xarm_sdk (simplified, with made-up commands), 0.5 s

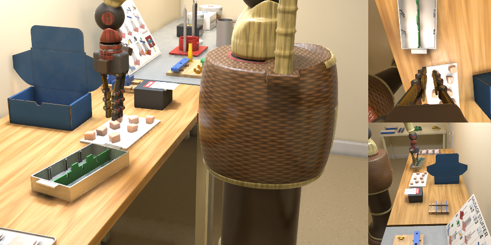R 447 66 119, 0 1 -100, 94 -33 0, 16. Camera 51 1584 673, 11 -93 -35, -99 -13 1
arm.set_servo_cartesian([446.8, 66.3, 119.3, -179.8, -0.4, 70.6])
arm.set_gripper_position(103)

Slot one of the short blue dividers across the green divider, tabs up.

arm.set_servo_cartesian([437.9, -60.8, 122.3, -179.9, 0.1, 72.0])
